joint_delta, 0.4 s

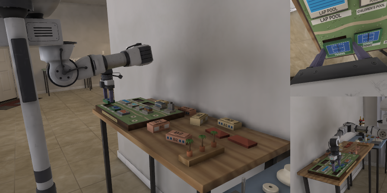R joints 4 97 -95 107 96 -83 103, 551 369 891, -1 -1 -100, 0 -100 1, 83. Torso joints 632. Base. Camera 96 -851 1178, 49 84 -21, 86 -51 -5

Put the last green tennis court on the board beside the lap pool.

R482493488482490511500491 T499 B500500500
